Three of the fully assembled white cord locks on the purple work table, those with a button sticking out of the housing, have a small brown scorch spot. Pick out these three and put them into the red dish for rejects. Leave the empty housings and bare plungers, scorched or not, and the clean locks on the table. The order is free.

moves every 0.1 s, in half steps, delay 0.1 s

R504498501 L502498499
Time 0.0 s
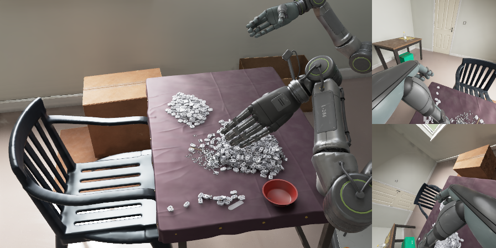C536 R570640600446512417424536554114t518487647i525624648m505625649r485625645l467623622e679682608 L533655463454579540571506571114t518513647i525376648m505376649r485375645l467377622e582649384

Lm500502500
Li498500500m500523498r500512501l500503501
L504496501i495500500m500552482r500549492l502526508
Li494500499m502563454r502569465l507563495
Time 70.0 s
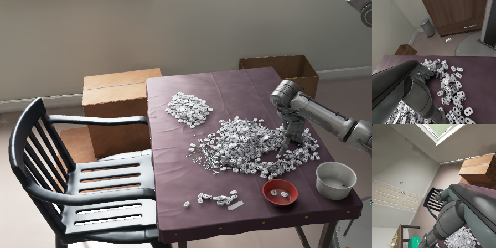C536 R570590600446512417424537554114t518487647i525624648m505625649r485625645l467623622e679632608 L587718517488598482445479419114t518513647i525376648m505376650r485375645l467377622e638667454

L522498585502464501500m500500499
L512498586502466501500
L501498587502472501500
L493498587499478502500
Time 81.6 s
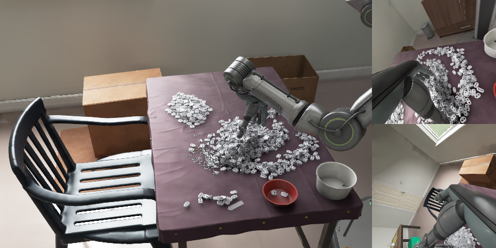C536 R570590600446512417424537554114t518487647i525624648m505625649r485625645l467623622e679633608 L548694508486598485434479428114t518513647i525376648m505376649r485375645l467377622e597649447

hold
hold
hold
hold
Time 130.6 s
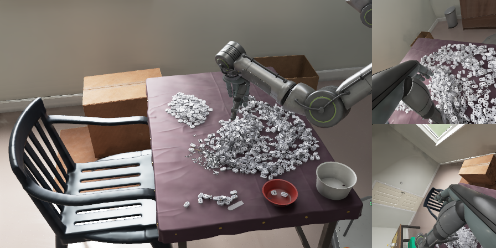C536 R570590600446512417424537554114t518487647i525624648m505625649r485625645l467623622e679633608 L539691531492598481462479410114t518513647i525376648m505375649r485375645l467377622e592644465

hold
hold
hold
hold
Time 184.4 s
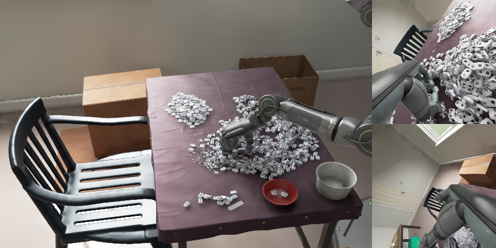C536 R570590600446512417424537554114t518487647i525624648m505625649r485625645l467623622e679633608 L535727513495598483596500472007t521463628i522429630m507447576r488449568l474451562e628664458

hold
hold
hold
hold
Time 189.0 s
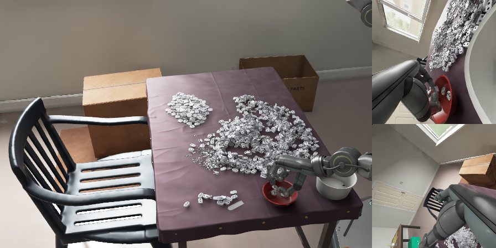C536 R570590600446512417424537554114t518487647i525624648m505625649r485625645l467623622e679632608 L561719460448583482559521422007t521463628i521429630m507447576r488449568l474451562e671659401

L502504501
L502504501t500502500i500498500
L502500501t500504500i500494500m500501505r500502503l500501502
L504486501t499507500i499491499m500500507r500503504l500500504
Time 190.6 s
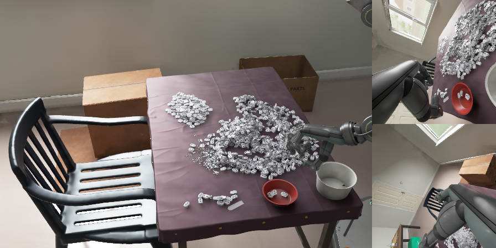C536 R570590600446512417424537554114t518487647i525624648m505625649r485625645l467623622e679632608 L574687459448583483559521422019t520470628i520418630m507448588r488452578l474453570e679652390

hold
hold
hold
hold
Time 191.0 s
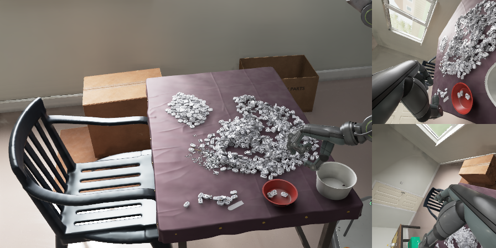C536 R570590600446512417424537554114t518487647i525624648m505625649r485625645l467623622e679632608 L574687459448583482559521422019t520470628i520418630m507448588r488452578l474454571e679652390

hold
hold
hold
hold
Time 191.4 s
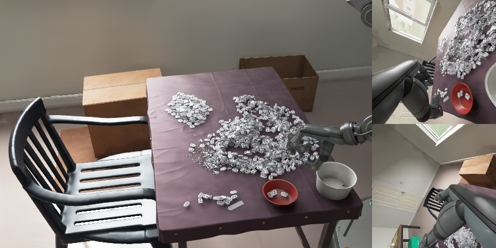C536 R570590600446512417424537554114t518487647i525624648m505625649r485625645l467623622e679632608 L574687459448583482559521422019t520470628i520418630m507448588r488452578l474454571e679652390

hold
hold
hold
hold
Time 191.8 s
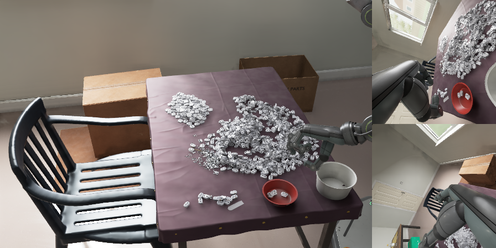C536 R570590600446512417424537554114t518487647i525624648m505625649r485625645l467623622e679632608 L574687459448583482559521422019t520470628i520418630m507448588r488452578l474454571e679652390

hold
hold
hold
hold
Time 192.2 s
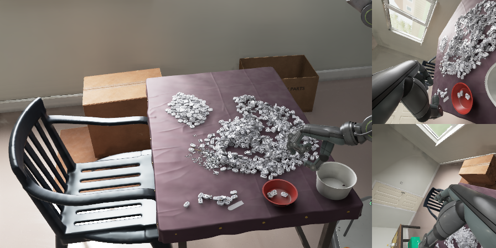C536 R570590600446512417424537554114t518487647i525624648m505625649r485625645l467623622e679632608 L574687459448583482559521422019t520470628i520418630m507448588r488452578l474454571e679652390

hold
hold
hold
hold
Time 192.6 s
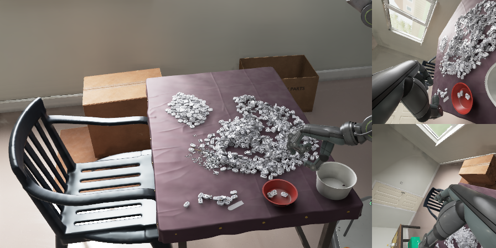C536 R570590600446512417424537554114t518487647i525624648m505625649r485625645l467623622e679632608 L574687459448583482559521422019t520470628i520418630m507448588r488452578l474454571e679652390

hold
hold
hold
hold
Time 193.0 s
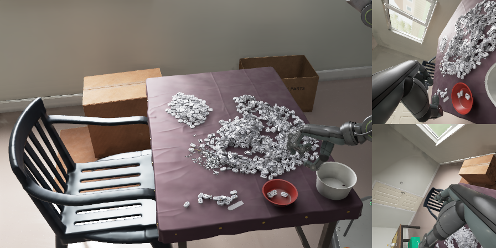C536 R570590600446512417424537554114t518487647i525624648m505625649r485625645l467623622e679632608 L574687459448583482559521422019t520470628i520418630m507448588r488452578l474454571e679652390

hold
hold
hold
hold
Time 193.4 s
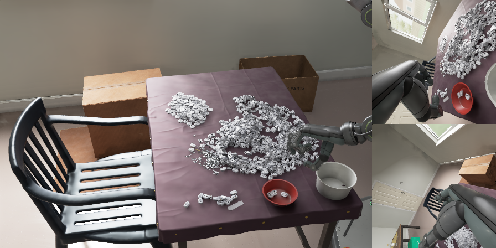C536 R570590600446512417424537554114t518487647i525624648m505625649r485625645l467623622e679632608 L574687459448583482559521422019t520470628i520418630m507448588r488452578l474454571e679652390

hold
hold
hold
hold
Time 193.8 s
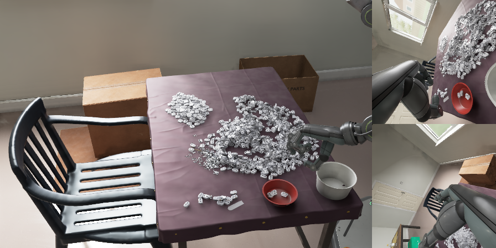C536 R570590600446512417424537554114t518487647i525624648m505625649r485625645l467623622e679632608 L574687459448583482559521422019t520470628i520418630m507448588r488452578l474454571e679652390

hold
hold
hold
hold
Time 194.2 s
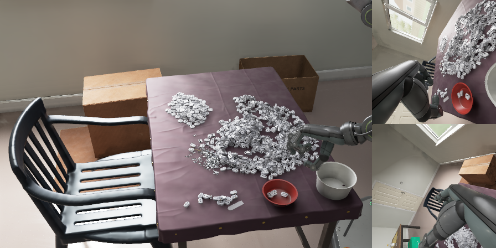C536 R570590600446512417424537554114t518487647i525624648m505625649r485625645l467623622e679632608 L574687459448583482559521422019t520470628i520418630m507448588r488452578l474454571e679652390

hold
hold
hold
hold
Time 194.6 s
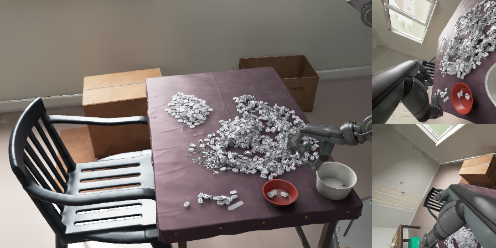C536 R570590600446512417424537554114t518487647i525624648m505625649r485625645l467623622e679632608 L574687459448583482559521422019t520470628i520418630m507448588r488452578l474454571e679652390

hold
hold
hold
hold
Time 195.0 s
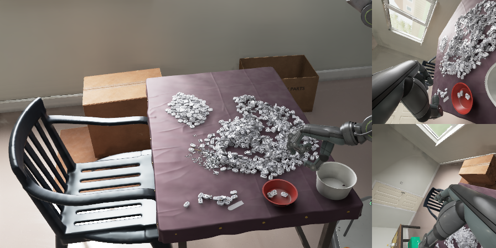C536 R570590600446512417424537554114t518487647i525624648m505625649r485625645l467623622e679632608 L574687459448583482559521422019t520470628i520418630m507448588r488452578l474454571e679652390

hold
hold
hold
hold
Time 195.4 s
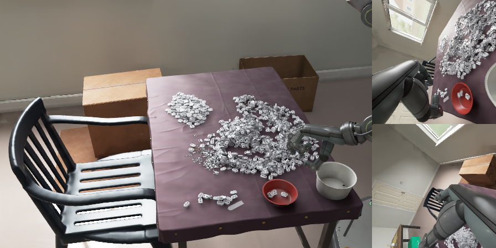C536 R570590600446512417424537554114t518487647i525624648m505625649r485625645l467623622e679632608 L574687459448583482559521422019t520470628i520418630m507448588r488452578l474454571e679652390

done
